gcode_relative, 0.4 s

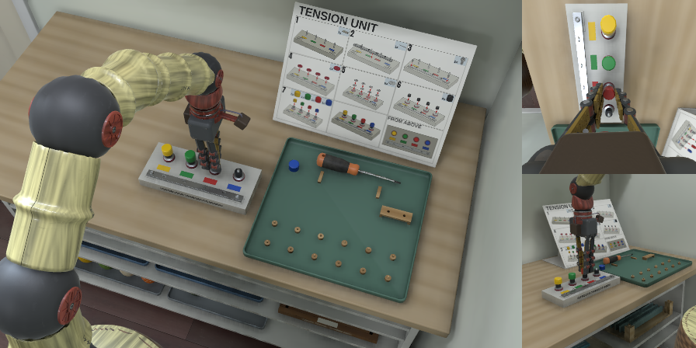R 580 175 77, 0 1 -100, 94 34 0, 24. Camera 35 -401 1153, 44 35 -83, 60 -80 -3

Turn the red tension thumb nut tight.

G91 G1 X-0.2 Y-0.3 Z-0.2 A-0.5 B0.2 C-47.7 S16.0
